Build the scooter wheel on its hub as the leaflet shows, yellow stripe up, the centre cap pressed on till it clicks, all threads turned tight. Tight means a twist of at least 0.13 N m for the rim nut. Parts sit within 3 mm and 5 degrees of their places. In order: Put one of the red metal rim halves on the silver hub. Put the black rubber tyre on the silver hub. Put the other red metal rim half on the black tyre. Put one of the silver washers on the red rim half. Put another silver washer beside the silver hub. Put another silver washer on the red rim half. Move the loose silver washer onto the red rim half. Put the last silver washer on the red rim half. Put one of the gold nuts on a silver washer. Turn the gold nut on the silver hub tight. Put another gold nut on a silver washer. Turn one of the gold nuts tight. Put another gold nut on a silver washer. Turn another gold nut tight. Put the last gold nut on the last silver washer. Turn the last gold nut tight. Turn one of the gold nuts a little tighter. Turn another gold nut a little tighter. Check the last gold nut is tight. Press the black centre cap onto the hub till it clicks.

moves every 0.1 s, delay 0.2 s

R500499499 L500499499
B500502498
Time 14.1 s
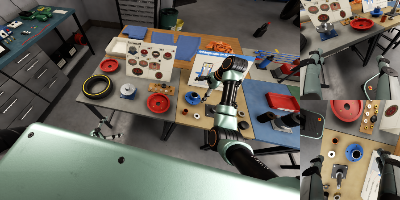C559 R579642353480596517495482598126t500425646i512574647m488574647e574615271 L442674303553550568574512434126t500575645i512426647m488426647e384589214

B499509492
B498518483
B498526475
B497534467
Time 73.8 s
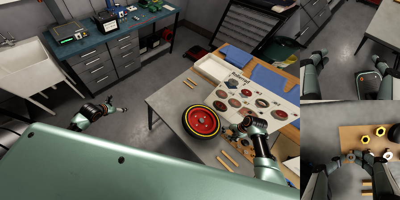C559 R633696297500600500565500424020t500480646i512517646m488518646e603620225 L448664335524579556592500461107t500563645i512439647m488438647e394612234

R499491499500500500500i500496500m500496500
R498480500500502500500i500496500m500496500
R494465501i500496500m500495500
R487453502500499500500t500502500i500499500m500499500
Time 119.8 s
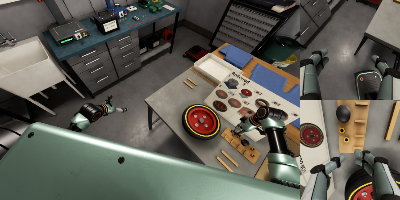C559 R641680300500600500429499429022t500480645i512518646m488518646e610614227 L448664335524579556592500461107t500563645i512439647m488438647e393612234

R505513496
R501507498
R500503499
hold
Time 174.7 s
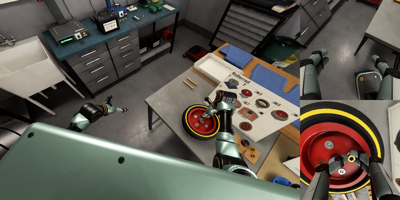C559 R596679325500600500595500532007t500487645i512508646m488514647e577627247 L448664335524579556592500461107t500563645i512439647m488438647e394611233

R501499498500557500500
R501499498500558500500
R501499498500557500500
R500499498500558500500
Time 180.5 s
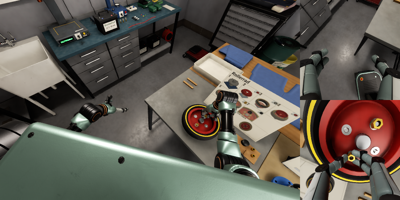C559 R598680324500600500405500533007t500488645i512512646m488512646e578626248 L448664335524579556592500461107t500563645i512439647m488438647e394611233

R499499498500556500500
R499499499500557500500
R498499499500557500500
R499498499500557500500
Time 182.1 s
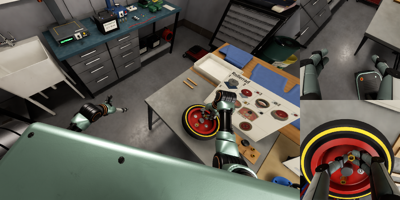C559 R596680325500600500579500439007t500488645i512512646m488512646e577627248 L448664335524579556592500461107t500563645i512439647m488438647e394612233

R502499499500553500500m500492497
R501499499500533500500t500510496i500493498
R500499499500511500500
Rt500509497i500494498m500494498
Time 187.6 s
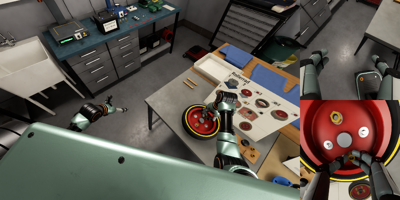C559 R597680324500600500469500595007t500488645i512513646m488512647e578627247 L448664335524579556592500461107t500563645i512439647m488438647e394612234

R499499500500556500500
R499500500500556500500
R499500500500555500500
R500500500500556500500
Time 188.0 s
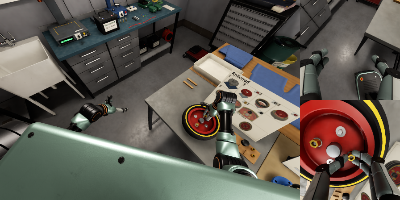C559 R597680324500600500559500581007t500488645i512512646m488511647e577627247 L448664335524579556592500461107t500563645i512439647m488438647e394612234

R500499500500555501500
R500499500500556501500
R501500500500555500500
R501500500500554500500
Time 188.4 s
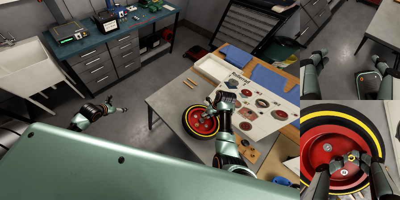C559 R596680325500600500598500519006t500488645i512511646m488512647e577627248 L448664335524579556592500461107t500563645i512439647m488438647e394612234

R501499500500555501500
R501499500500556501500
R501499500500555500500
R502499499500556500500
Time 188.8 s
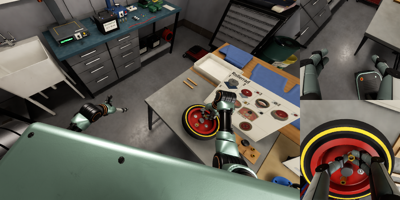C559 R597680325500600500580500440006t500488645i512512646m488512647e577626248 L448664335524579556592500461107t500563645i512439647m488438647e394612233

R502499499500554500500
R501499499500535500500
R500499499500514500500
R500499499500503500500
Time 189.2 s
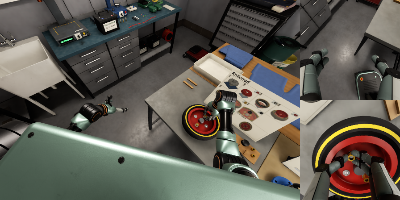C559 R597680325500600500514500401007t500488645i512512646m488512647e577626249 L448664335524579556592500461107t500563645i512439647m488438647e394611233

hold
Rt500509496i500495498m500492496
Rt500504499i500498500m500497499
R500499499500499500500t500499500i500501500m500501500
R500499499500497500500t500498500i500502500m500502500
R500499499501494500500t500497500i500503500m500503500
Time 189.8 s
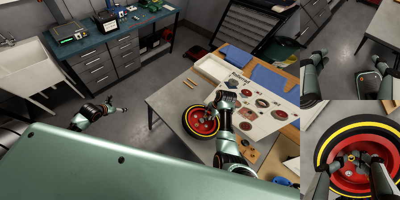C559 R597680326500600500508500400007t500488645i512512646m488512647e577626249 L448664335524579556592500461107t500563645i512439647m488438647e394611233

R499497498501478500500t500497500i500503500m500503500
R499493498500458500500
R499492498500447500500
R499494498500444500500i500499500
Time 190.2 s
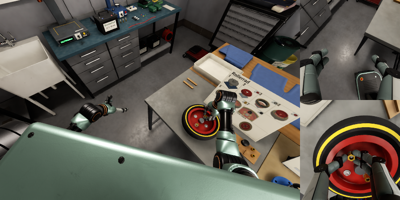C559 R597680325500600500524500403013t500485646i512515646m488515647e577626248 L448664335524579556592500461107t500563645i512439647m488438647e394611234

R499497498500443500500i500499500m500501500
R500498498500445500500i500499500
R500499497500446500500t500499500i500501500
R500499497500445500500m500500499
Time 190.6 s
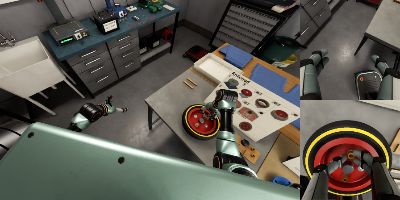C559 R596677325500600500588500453015t500484646i512515646m488516647e577626248 L448664335524579556592500461107t500563645i512439647m488438647e394612234

R500499498500445500500
R501499498500444500500
R501500498500445500500
R501499498500444500500
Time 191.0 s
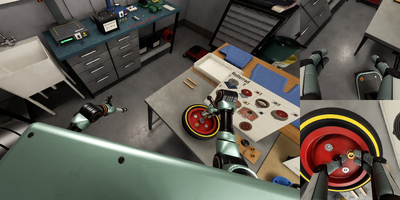C559 R596677325500600500594500534016t500483646i512516646m488516646e577627248 L448664335524579556592500461107t500563645i512439647m488438647e394612234

R501499498500445501500
R502499498500445501500
R502499499500445500500
R502499499500444500500
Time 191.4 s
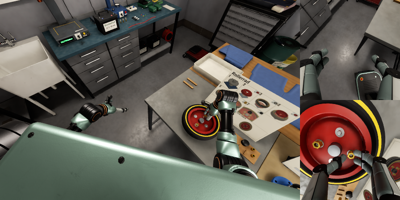C559 R597677324500600500537500593017t500483646i512516646m488516646e578627247 L448664335524579556592500461107t500563645i512439647m488438647e394611234

R501499500500443500500
R501499500500444500500
R501499500500445500500
R501499500500444500500
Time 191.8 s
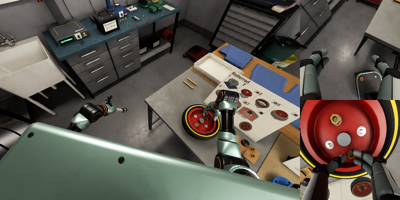C559 R598677324500600500455500589017t500483646i512516646m488516646e578626247 L448664335524579556592500461107t500563645i512439647m488438647e394612234

R501500500500446500500
R500501500500444500500
R500502500500445500500
R500504500500445500500
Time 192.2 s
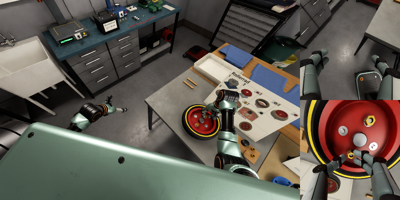C559 R598677325500600500403500525017t500483646i512516646m488516646e578626248 L448664335524579556592500461107t500563645i512439647m488438647e394611234

R500506500500445500500
R499505500500458500500
R500502500500482500500
hold
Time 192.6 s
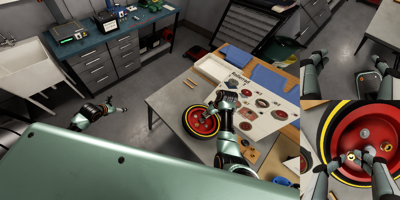C559 R598679325500600500417500445016t500483645i512516646m488516646e578626248 L448664335524579556592500461107t500563645i512439647m488438647e394611234

hold
Rt500504500i500495500m500496500
R501499499500502500500
R500499499500504500500t500504500
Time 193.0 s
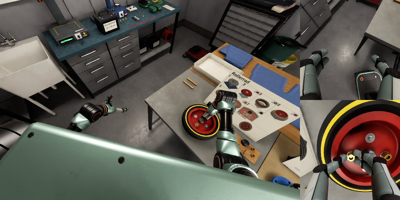C559 R598680325500600500427500432014t500485645i512516646m488516646e578626249 L448664335524579556592500461107t500563645i512439647m488438647e394612234

R500499499500508500500t500501500i500499500m500499500
R501500498501526500500t500506497i500495498m500496498
R501500498501545500500t500510495i500492496m500492497
R500499498500553500500
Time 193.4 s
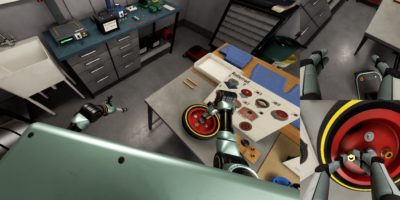C559 R598680325500600500414500449009t500487645i512513647m488514647e578626248 L448664335524579556592500461107t500563645i512439647m488438647e394612234

R500499498500555500500i500493497
R500499498500555500500t500509496m500492497
R499499498501554500500t500511496i500492498m500491497
R499499498501554500500t500512495i500491497m500490496
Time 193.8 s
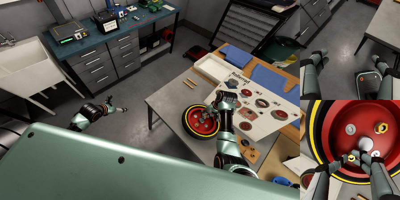C559 R598680325500600500402500518007t500488644i512512646m488513646e578626248 L448664335524579556592500461107t500563645i512439647m488438647e394612234

R499499498500555500500t500511495i500492497m500492497
R499499499500554500500t500512494i500491496m500491496
R499499499500554500500t500514494i500490496m500490496
R499499499500555500500
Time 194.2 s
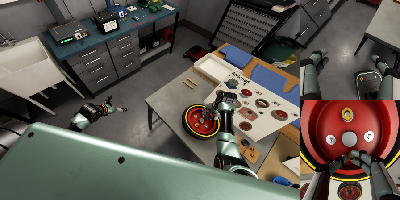C559 R597680324500600500447500585006t500488645i512511646m488512646e578627247 L448664335524579556592500461107t500563645i512439647m488438647e394612234

R499499499500555500500
R499499500500556500500t500514493
R500500500500556500500
R500500500500555501500
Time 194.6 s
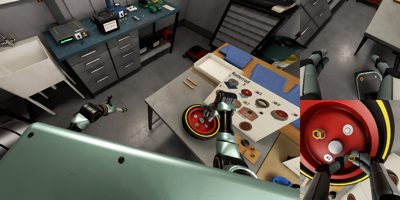C559 R597680324500600500527500596006t500489645i512511646m488512646e577627247 L448664335524579556592500461107t500563645i512439647m488438647e394612234

R500500500500556501500
R501500500500554501500
R501500500500554501500t500512494m500489495
R501500500500555501500
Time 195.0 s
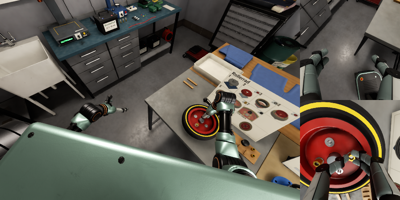C559 R596680325501600500590499544005t500490644i512510646m488513646e577627247 L448664335524579556592500461107t500563645i512439647m488438647e394612234

R501500500499556501500
R502500500499555501500
R502499499500554500500m500491497
R501499499500554500500t500513494i500491496m500490496
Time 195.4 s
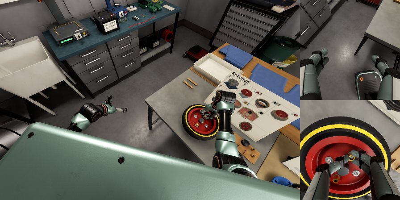C559 R596680325500600500593500463003t500490644i512509645m488511645e577627248 L448664335524579556592500461107t500563645i512439647m488438647e394612234

R501499499500551500500
R501499498500532500500
R500499497500511500500
hold
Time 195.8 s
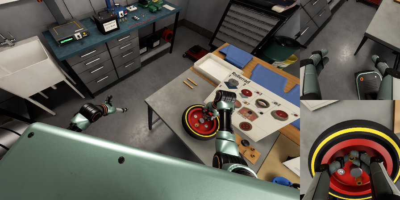C559 R597680326500600500542500409005t500489644i512509646m488513646e577626248 L448664335524579556592500461107t500563645i512439647m488438647e394611233

hold
R500499497500495501500t500507497i500496498m500494498
R500499497500490501500t500501500i500499500m500499500
R500498497500490500500t500499500i500501500m500502500
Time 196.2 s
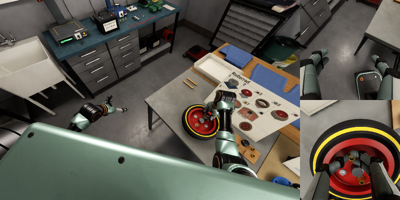C559 R597680326500600500539500408005t500489644i512509645m488513646e577626248 L448664335524579556592500461107t500563645i512439647m488438647e394611233

R500496497t500498500i500503500m500503500
R502490496500504500500t500497500i500504500m500504500
R508483493500510500500t500495499i500507500m500505500
R523479482500501500500t500495499i500507500m500503500
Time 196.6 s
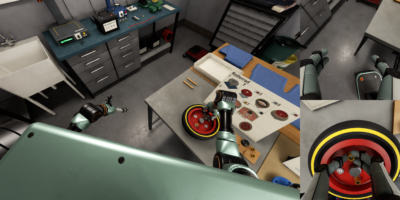C559 R597679325500600500548500412011t500485645i512511646m488515646e577626248 L448664335524579556592500461107t500563645i512439647m488438647e394611233

R538480472500486500500t500496500
R547487466500475500500i500503501
R549495463500470501500
R548500464500468501500
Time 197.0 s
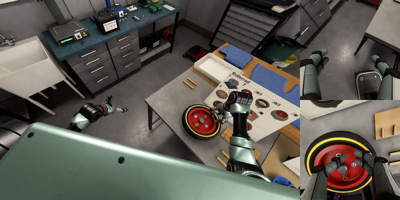C559 R609671317501600500555500416021t500481645i512518646m488519646e588625242 L448664335524579556592500461107t500563645i512439647m488438647e394611233

R548503464500467500500
R546506465500469500500
R547508465500468500500
R547510465500467500500
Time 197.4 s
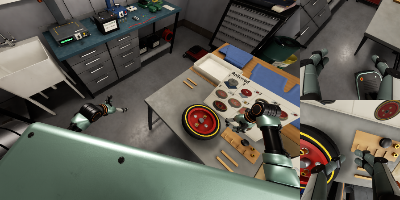C559 R630672302500600500587500451022t500480645i512519647m488519646e608616226 L448664335524579556592500461107t500563645i512439647m488438647e393611234

R546513465500468500500
R545515466500469499500
R544517467500470499500
R537518471500477500500
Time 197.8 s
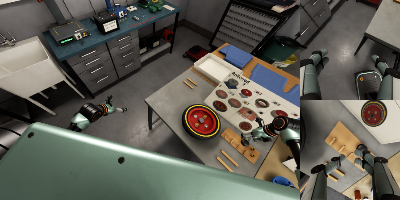C559 R651678287500600500600500498022t500480645i512519647m488519646e620604216 L448664335524579556592500461107t500563645i512439647m488438647e393612234

R527517478501486500500
R517514486501493499500
R508511493
R502506497
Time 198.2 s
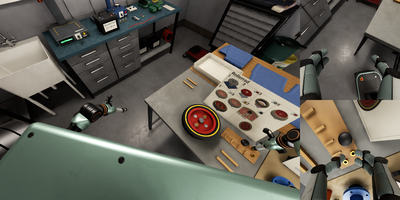C559 R666686276499600500596501527022t500480645i512519647m488519646e623600214 L448664335524579556592500461107t500563645i512439647m488438647e393612234

R500502499
R500500499
hold
hold
